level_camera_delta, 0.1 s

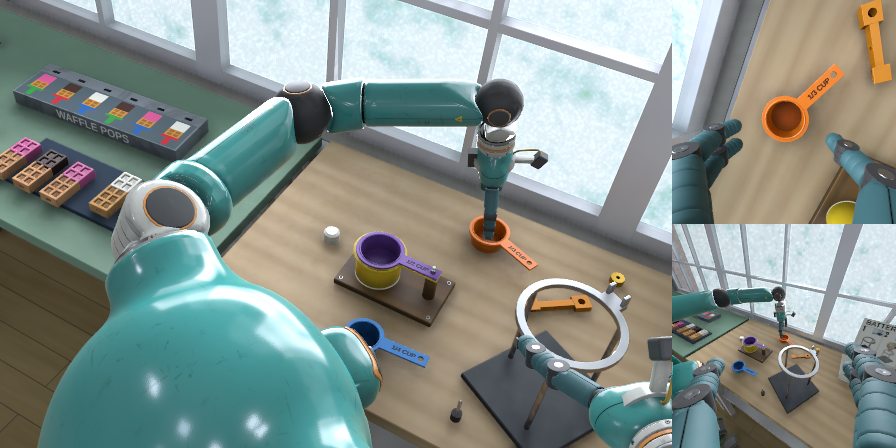R 287 579 422, 4 37 93, 99 -11 0, 126, tips 0 -75 146, 12 74 147, -12 74 147. L 312 896 939, 15 99 7, -17 10 -98, 92, tips 0 55 146, 12 -54 146, -12 -54 147. Base. Camera 988, 4 71 70, 100 -5 0

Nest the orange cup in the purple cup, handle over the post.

R500500500500500500500 L509503502497503507501t500500500i500500501m500500500 B500500500
